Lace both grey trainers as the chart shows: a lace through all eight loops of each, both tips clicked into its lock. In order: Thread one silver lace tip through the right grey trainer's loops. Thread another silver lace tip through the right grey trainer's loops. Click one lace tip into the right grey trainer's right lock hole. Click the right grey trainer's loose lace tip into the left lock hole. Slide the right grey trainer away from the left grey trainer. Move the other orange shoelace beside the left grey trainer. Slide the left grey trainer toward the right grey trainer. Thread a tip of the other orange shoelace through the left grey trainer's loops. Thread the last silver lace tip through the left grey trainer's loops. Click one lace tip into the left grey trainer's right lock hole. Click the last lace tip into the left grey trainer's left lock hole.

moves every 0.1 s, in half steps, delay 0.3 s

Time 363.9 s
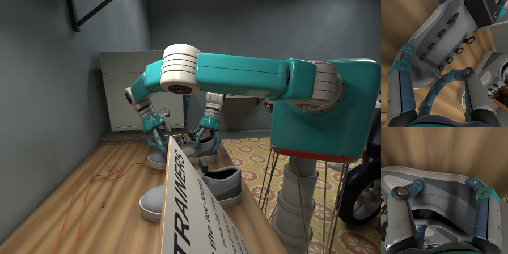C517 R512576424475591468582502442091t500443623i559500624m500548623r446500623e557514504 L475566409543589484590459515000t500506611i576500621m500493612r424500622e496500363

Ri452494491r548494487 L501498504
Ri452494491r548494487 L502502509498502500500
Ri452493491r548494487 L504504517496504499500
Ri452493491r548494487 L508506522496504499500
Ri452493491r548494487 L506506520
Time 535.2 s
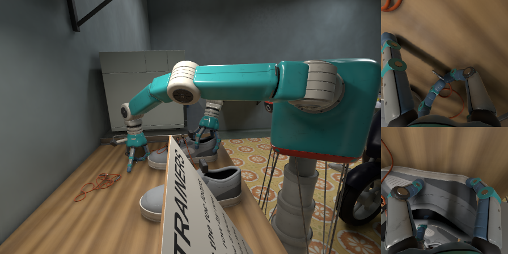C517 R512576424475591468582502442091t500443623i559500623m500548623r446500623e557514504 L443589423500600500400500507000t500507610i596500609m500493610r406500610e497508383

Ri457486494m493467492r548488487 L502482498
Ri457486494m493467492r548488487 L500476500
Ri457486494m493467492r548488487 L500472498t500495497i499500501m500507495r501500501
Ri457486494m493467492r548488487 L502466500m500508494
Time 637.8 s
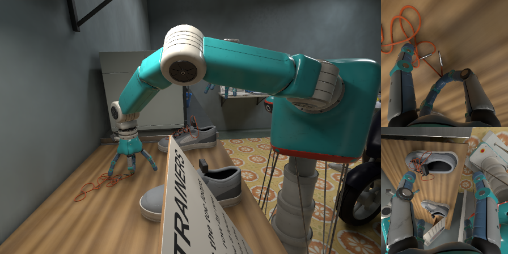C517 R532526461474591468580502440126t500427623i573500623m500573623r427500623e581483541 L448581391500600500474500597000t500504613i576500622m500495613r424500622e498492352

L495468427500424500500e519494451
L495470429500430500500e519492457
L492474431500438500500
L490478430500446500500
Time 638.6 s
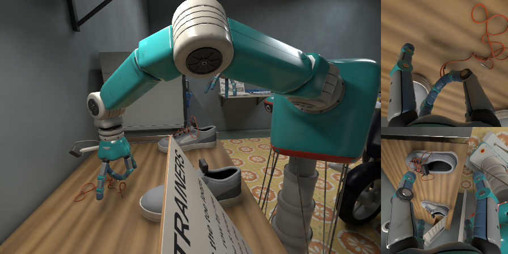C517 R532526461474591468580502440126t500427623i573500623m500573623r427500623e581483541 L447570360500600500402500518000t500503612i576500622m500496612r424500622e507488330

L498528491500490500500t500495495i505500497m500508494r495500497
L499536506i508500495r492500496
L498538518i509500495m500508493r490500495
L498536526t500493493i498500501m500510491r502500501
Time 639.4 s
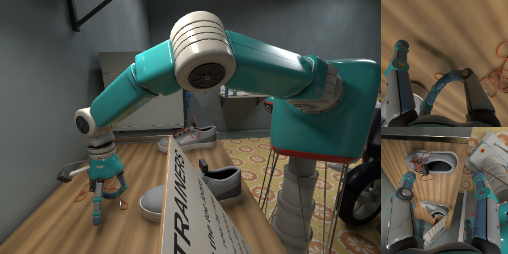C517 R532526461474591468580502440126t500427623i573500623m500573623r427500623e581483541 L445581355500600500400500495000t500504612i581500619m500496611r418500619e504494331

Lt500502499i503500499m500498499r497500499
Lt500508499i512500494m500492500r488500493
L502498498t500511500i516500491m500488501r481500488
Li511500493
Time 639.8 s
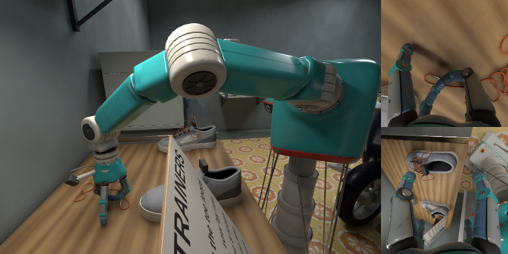C517 R532526461474591468580502440126t500427623i573500623m500573623r427500623e581483541 L444585359500600500400500495000t500506612i575500622m500495610r425500622e503496334

Li508500494r491500493
L502492500t500501500i506500495m500498500r496500496
L501470504i506500495
L500448508t500499500r497500497
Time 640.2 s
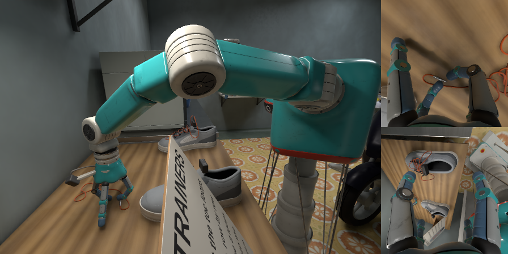C517 R532526461474591468580502440126t500427623i573500623m500573623r427500623e581483541 L444585359500600500400500495016t500515611i589500615m500486611r408500612e503496334

L500436510
L500440510m500501500
L501460506
L502484502t500499500
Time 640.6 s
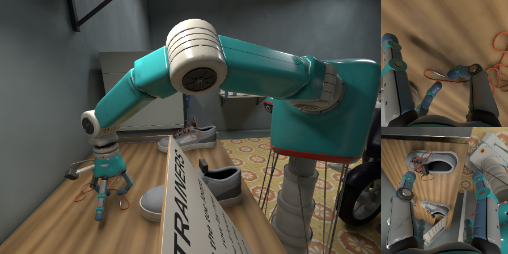C517 R532526461474591468580502440126t500427623i573500623m500573623r427500623e581483541 L444578360500600500400500495019t500516611i596500609m500484611r407500611e504492333

hold
hold
B500500505
B500500519
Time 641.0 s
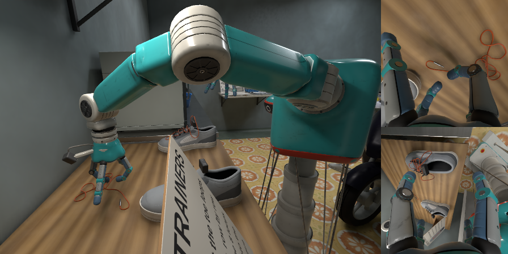C517 R532526461474591468580502440126t500427623i573500623m500573623r427500623e581483541 L444572362500600500400500495018t500515611i596500609m500485611r407500611e505490333

L503498497 B500500536
R503498495 B500501545
R501498496 L503498497 B500503541
B500504528
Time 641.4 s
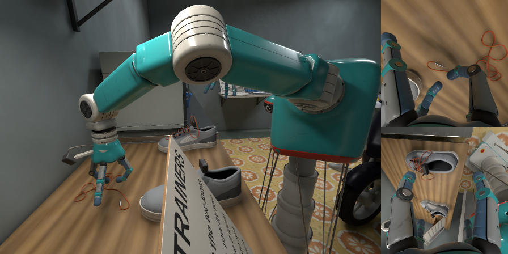C517 R531526460475591468581501441126t500427623i573500623m500573623r427500623e579483540 L445572359500600500400500493017t500515611i596500609m500485611r407500611e506490331

hold
L499496504
R504496499
hold
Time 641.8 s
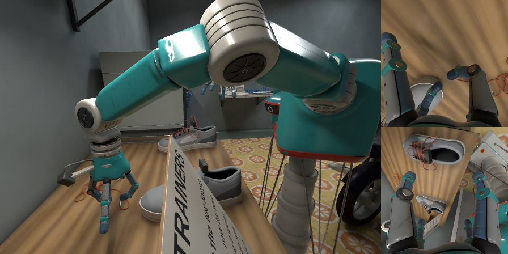C517 R528526451479591465587502451126t500427623i573500623m500573623r427500623e567483537 L454572341500600500402500482017t500515611i596500609m500485611r407500611e518490321

hold
R502498501
hold
hold
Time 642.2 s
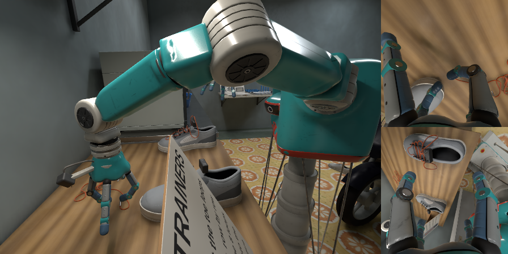C517 R528526451479591465587502451126t500427623i573500623m500573623r427500623e566483537 L454572341500600500402500482017t500515611i596500609m500485611r407500611e518490321

hold
L509484505 B500500500
L517466512
L527440525
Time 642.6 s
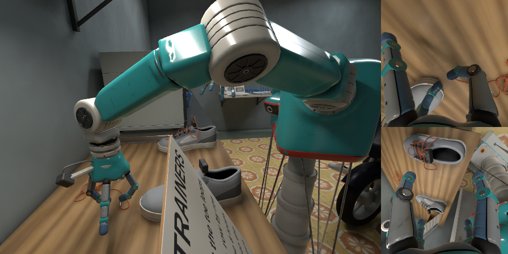C517 R528526452479591465587502451126t500427623i573500623m500573623r427500623e566483537 L454572341500600500402500482017t500515611i596500609m500485611r407500611e518490321

L542416536
L550404539
L550410539500506500500
L554430534501528498500
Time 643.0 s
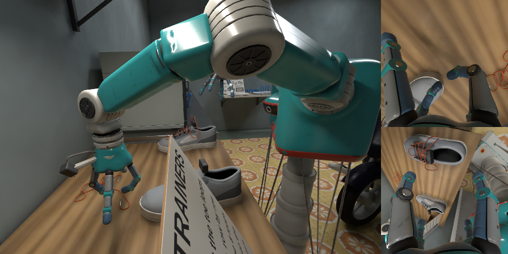C517 R527527452479591465587501451126t500427623i573500623m500573623r427500623e565483537 L456566344500600500402500482017t500515611i596500609m500485611r407500611e520486319

L564448528499552497500
L572470520498576499500e536488471
L576486515498594499500e537494469
L578494513499604497500
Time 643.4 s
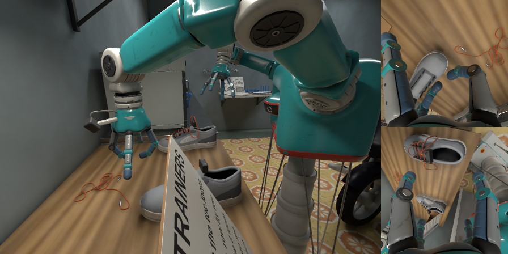C517 R527527452479591465587502451126t500427623i573500623m500573623r427500623e566483537 L469547353500600500400500496017t500515611i596500609m500485611r407500611e530478313

L580496514499608497500
L580496514499608497500
L578496513498604499500
L580496514498606499500
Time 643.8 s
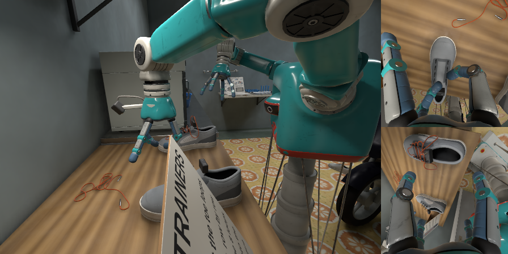C517 R528526451479591465587502451126t500427623i573500623m500573623r427500623e566483537 L486544356499600499421500561017t500515611i596500609m500485611r407500611e538478306

L581496512499606497500
L577496511499604497500
L571496511499596497500
L554496511501574498500
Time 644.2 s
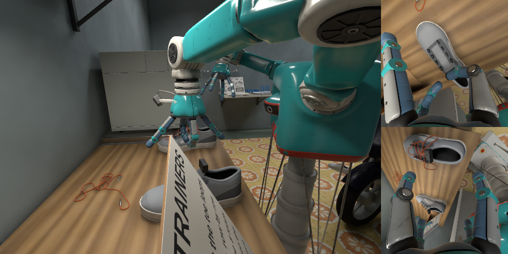C517 R528526451479591465587502451126t500427623i573500623m500573623r427500623e566483537 L502544359498600498488501599017t500515611i596500609m500485611r407500611e544481300

L536496507500548500500
L518496502500524500500
hold
hold
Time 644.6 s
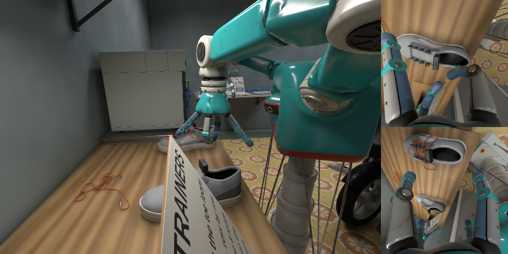C517 R528526451479591465587502451126t500427623i573500623m500573623r427500623e566483537 L515543361497600499548502588017t500515611i596500609m500485611r407500611e548482297

hold
Lt500502502i499500501m500498502r498500498
Lt500514510i494500505m500486510r503500502
Lt500533514i485500510m500465515r512500508
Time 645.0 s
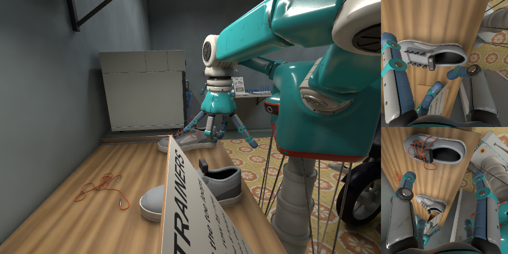C517 R528526451479591465587502451126t500427623i573500623m500573623r427500623e566483537 L517543361497600499553502585017t500515611i596500609m500485611r407500611e549483296

Lt500547510i480500512m500451510r517500510
Lt500542502i483500510m500456502r515500508
Lt500526497r508500503
Lr502500499
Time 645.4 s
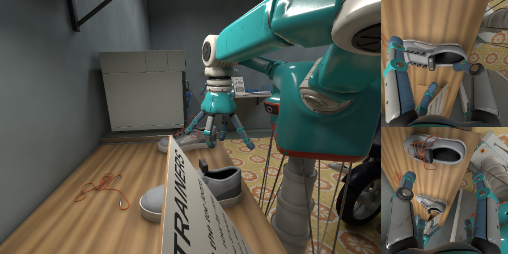C517 R528526451479591465587502451126t500427623i573500623m500573623r427500623e566483537 L517543361497600499553502585062t500538624i587500616m500463624r416500618e549483296

Li497500501r498500498
hold
L506506500
L512520502
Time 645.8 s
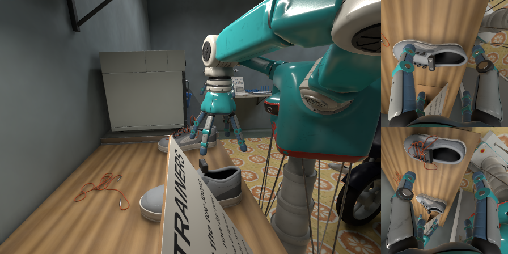C517 R528526451479591465587502451126t500427623i573500623m500573623r427500623e566483537 L517543361497600499553502585126t500572623i574500623m500428624r430500625e549483296

L515528501t500494501i496500500m500505500r504500500
L513526500t500494500e499496502
L510522502i496500500
L509520503t500498501i496500501m500503501r504500501
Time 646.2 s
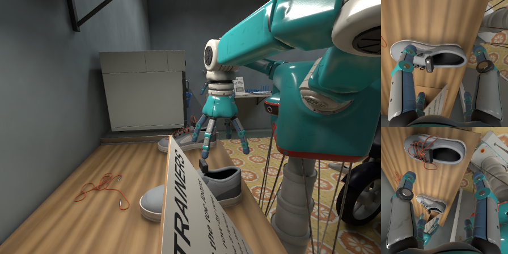C517 R528526451479591465587502451126t500427623i573500623m500573623r427500623e566483537 L518547361497600499553502585126t500571623i571500624m500429624r429500624e548483296

L510522502t500490502i483500503m500516503r517500503
L508520501t500499501i497500501m500503501r503500501e498490506
L508522503t500493501i488500502m500513502r511500502e497472514
L506524500t500506498i508500497m500492497r492500497e497460520
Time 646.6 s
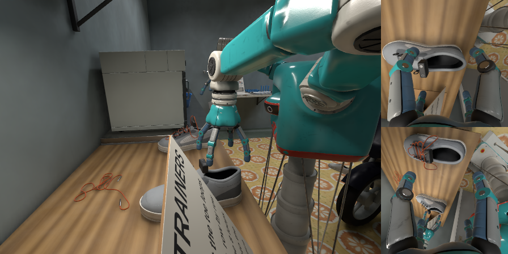C517 R528526452479591465587502451126t500427623i573500623m500573623r427500623e566483537 L520552362497600499553502585114t500564624i563500625m500436625r437500625e547483297

L503544497t500505498e483468524
L501564496e466484528
L503574497m500496499e458500529
L504568499e458508527
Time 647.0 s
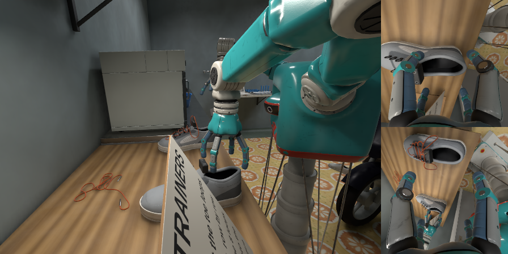C517 R528526452479591465587502451126t500427623i573500623m500573623r427500623e566483537 L521559362497600499553502585114t500565624i562500624m500437624r437500624e546476301

L504550499i501500500e468512518
L503530499e480512510
L501514498e490508503
hold
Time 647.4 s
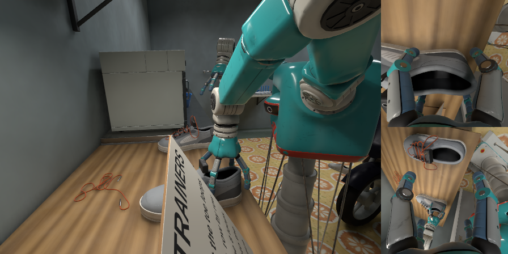C517 R528527452479591465587502451126t500427623i573500623m500573623r427500623e566483537 L521573362498600499553502585120t500567623i566500623m500433623r433500623e539476306

hold
Lt500495500i496500500m500504500r505500500
Lt500494500i495500500m500505500
Li495500500r505500500
Li495500500m500504500r505500500
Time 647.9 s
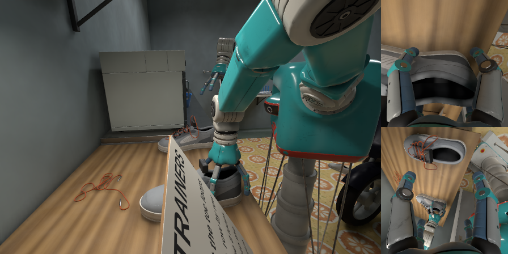C517 R528526452479591465587502451126t500427623i573500623m500573623r427500623e566483537 L521576362497600499553502585120t500567623i567500623m500433623r434500623e536478307

Lt500498500i495500500m500504500r505500500
Li495500500m500499500r505500500
Lt500497500i495500500m500499500r505500500
Lt500497500i500500501r505500500
Lt500497500i501500500r505500500
Lt500497500r505500500
Lt500497500r505500500
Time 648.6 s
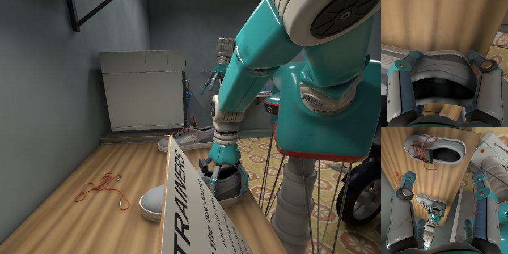C517 R528526452479591465587502451126t500427623i573500623m500573623r427500623e566483537 L521576362497600499553502585107t500558623i558500623m500438623r445500623e536478307

Lt500497500r505500500
Lr505500500
Lt500498500r501500500
Lt500498500r499500500
Lt500502500i498500500m500502500r502500500
Lt500489501i479500501m500521502r521500498
Lt500476498i460500496m500540498r538500491
Lt500467493i449500488m500551490r547500482
Lt500469493
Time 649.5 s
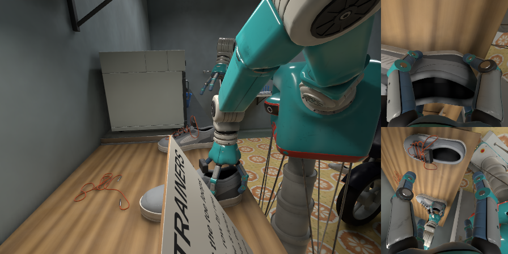C517 R528526451479591465587502451126t500427623i573500623m500573623r427500623e566483537 L521576362497600499553502585102t500553623i559500623m500438623r450500623e536478307

Lm500549490
Lr545500483
hold
hold
L500494500
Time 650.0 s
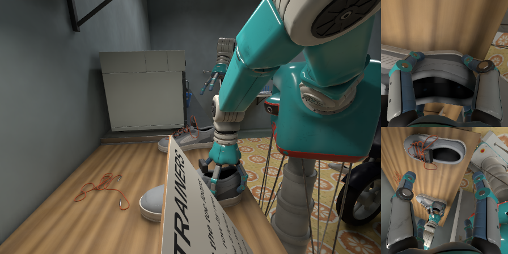C517 R528526451479591465587502451126t500427623i573500623m500573623r427500623e566483537 L521576362497600499553502585093t500550623i556500623m500443624r454500623e536478307

L499488502e505504493
L498482510e501504496
L497478520e492502505
L493480542499496502500e469498527
L488484562499494502500e448500549
L485490577499494502500e436506566
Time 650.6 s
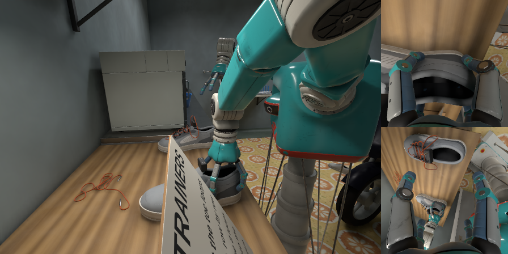C517 R528526451479591465587502451126t500427623i573500623m500573623r427500623e566483537 L521574363498600499553502585093t500549623i556500623m500443624r454500623e537478306

L482494585501494503500e436502577
L483496588501492503500
L483496588501492503500
L485496584501492503500
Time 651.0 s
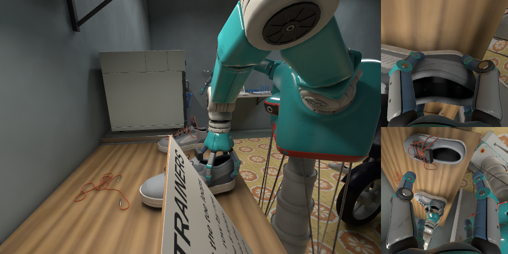C517 R528526451479591465587502451126t500427623i573500623m500573623r427500623e566483537 L519572375498600499550502587093t500549623i556500623m500443624r454500623e527478315

L483496581501494503500
L486498574499494502500
L489504560499494502500
L493510538
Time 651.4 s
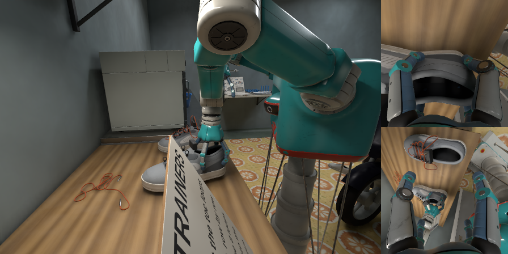C517 R528526452479591465587502451126t500427623i573500623m500573623r427500623e566483537 L514572396498600499544502590093t500549623i556500623m500443624r454500623e514478338

L498514518e492506529
L501512504
L502508501t500477497i461500494m501537496r536500490
L500504500t500492500i486500501m500513501r513500499
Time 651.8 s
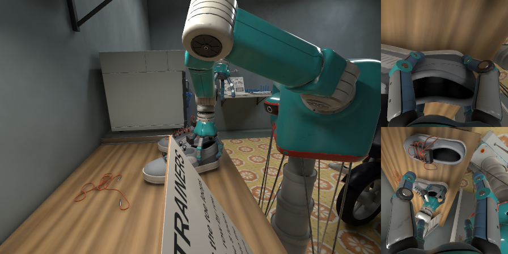C517 R528526452479591465587502451126t500427623i573500623m500573623r427500623e566483537 L512574407499600499541502591093t500549623i556500623m500443624r454500623e510480348

Lt500501500i501500500m500499500r499500500
Lt500502500i502500500m500498500r498500500
Lt500503500i503500500m500498501r498500500
L501502498t500504500i503500500m500497501r497500500
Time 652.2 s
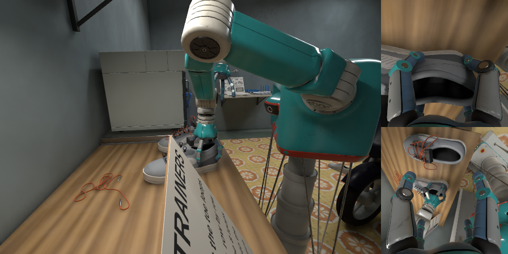C517 R528526451479591465587502451126t500427623i573500623m500573623r427500623e566483537 L512576407497600499541502591095t500550624i556500623m500442624r454500623e510481349

Lt500514500i512500500m500489500r482500500
Lt500515500i513500500m500487499r478500500
Lm500492499r484500500
Lt500505499i501500499m500499499r494500499
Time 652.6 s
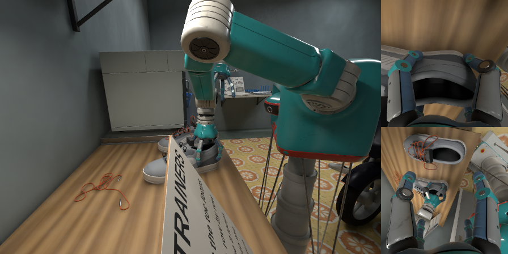C517 R528526452479591465587502451126t500427623i573500623m500573623r427500623e566483537 L512576407497600499541502591105t500555624i561500623m500437624r449500623e510481349

Li497500500m500502500
Lm500503500
Lm500503500
hold
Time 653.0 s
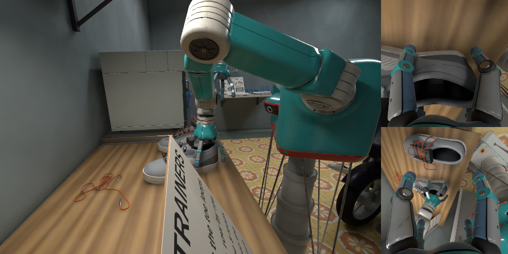C517 R528526452479591465587502451126t500427623i573500623m500573623r427500623e566483537 L512576407498600499541502591126t500569623i571500623m500428624r431500623e510481349

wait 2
L502494501
L502482501
L502462501
L503430499
L503402499
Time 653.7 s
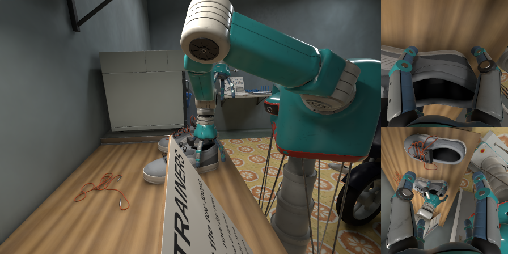C517 R528526452479591465587502451126t500427623i573500623m500573623r427500623e566483537 L512576407498600499541502591125t500570623i569500623m500431624r431500623e510481349

L494396494e533452467
L479402486e534460465
L459416472
L444432461
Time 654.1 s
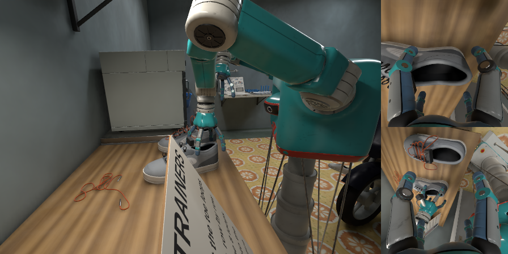C517 R528526452479591465587502451126t500427623i573500623m500573623r427500623e566483537 L512563407497600499541502591125t500570623i569500623m500431624r431500623e514474344

L452452463
L468470476
L484484490
hold
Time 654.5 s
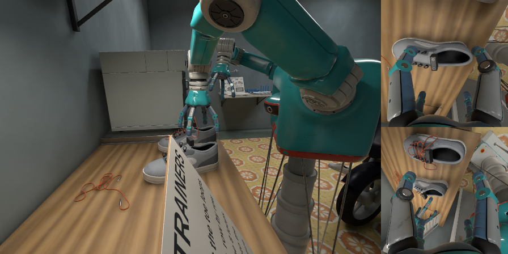C517 R528526451479591465587502451126t500427623i573500623m500573623r427500623e566483537 L502544401498600499541502591125t500570623i569500623m500431624r431500623e521469333

hold
hold
hold
hold
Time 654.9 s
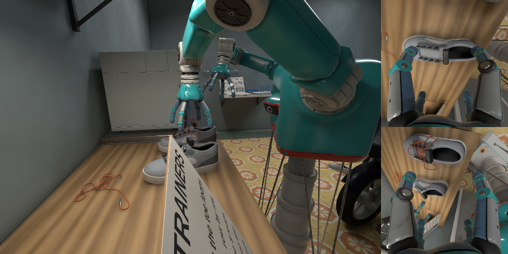C517 R528526452479591465587502451126t500427623i573500623m500573623r427500623e566483537 L499541399498600499542502591125t500570623i569500623m500431624r431500623e521469332

L503498499i504500498m500499500r496500499
L503498499500498500500t500501501i513500494m500498500r488500495
Lt500503501i517500493m500497500r480500490
Lt500503500i520500489r482500491
Lr487500492
Li510500492r492500494
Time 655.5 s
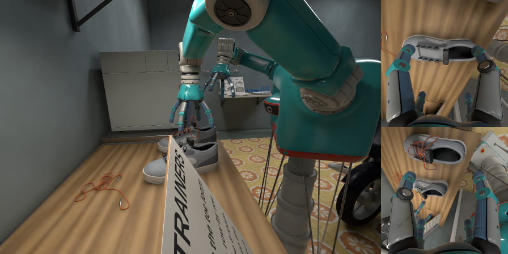C517 R528526452479591465587502451126t500427623i573500623m500573623r427500623e566483537 L500541399498600499541502591126t500571624i580500619m500429623r420500619e521469332

Lr496500496
Lr495500495
L498498499500498500500t500496500i501500499m500504500r496500496
L485498499500486500500t500488500m500512500
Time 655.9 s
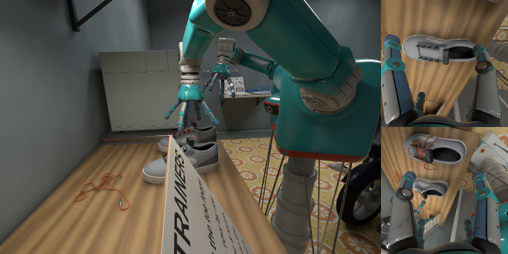C517 R528526452479591465587502451126t500427623i573500623m500573623r427500623e566483537 L500541399498600499541502591126t500573623i595500609m500428623r408500612e521469332

L467498497500466500500t500488500
L436498494502438501500t500490500m500510499
R501498498 L409500493503414499500t500493500m500510500e485504529
R495502490 L395500492503398499500t500495500m500511500e479506541
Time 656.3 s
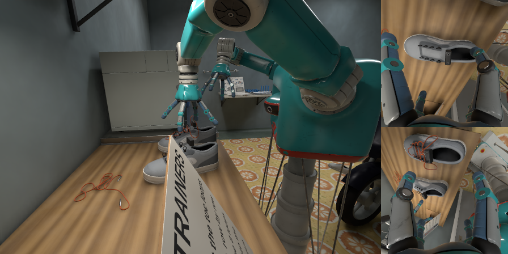C517 R528526452479591465587502451126t500427623i573500623m500573623r427500623e566483537 L496541398498600499530502595111t500562623i596500608m500438624r407500612e521469333

R489508479 L388498492502392501500t500495500m500511500e474512548
R476516460500498500500 L389500490501392503500t500494500m500511500e472518554
R464524440 L389500490499392502500t500493500m500511496
R456530429500496500500 L390500492499394502500t500492500m500512493
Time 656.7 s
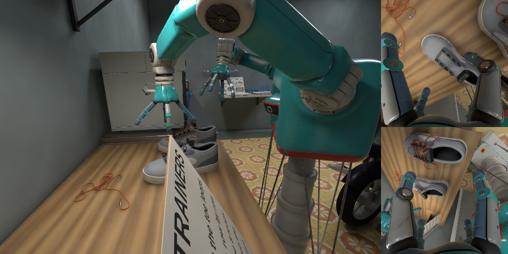C517 R526527449479591465587502451126t500427623i573500623m500573623r427500623e564483535 L474541397500600500460500592091t500554623i596500608m500450624r408500612e516471341

R455532424 L395504492501398503500t500492500m500512489
R455534424500498500500 L415522493501418504500t500492497m500511491
R457538425499498502500e468522423 L441546493499442504500t500492494m500511494
R464544436499498502500e476522432 L470578495499468502500t500490492m500511498
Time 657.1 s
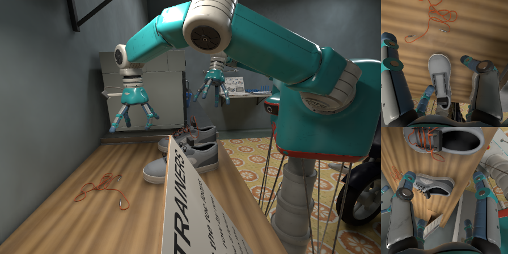C517 R517534435480592465588501453126t500427623i573500623m500573623r427500623e555488521 L451543395501600500407501537067t500545624i596500608m500465617r407500612e510479355

R473548452 L490600498t500488490m500512499
R484544469 L501606498t500490493m500511500
R492532482 L502600501t500493496m500505500
R498516493 L502576501t500495499m500504500
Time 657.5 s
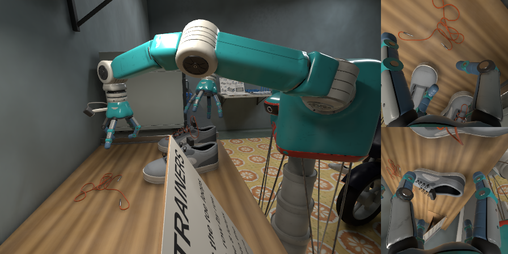C517 R509544422481592465589501455126t500427623i573500623m500573623r427500623e550493506 L442559395501600500400501509041t500532615i596500608m500478611r407500612e505492362

L503548499t500495500
L503522499t500495500
Lt500494500
Lt500495500
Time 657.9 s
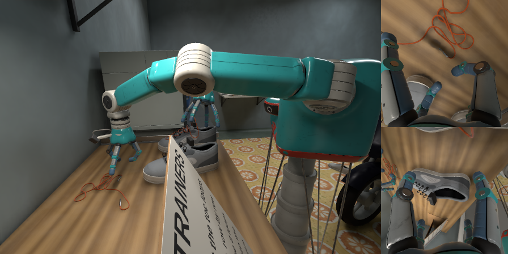C517 R508549419480591464589501454126t500427623i573500623m500573623r427500623e549496504 L442575395500600500400500509027t500525611i596500608m500484611r407500612e504500363

Lt500495500
R504498499 Lt500495500m500501500
R511506493 L497502497t500498499i500500501m500504498
R520520486t500504500i497500500m500496500r504500500 L491512495499500502500t500498500m500501500
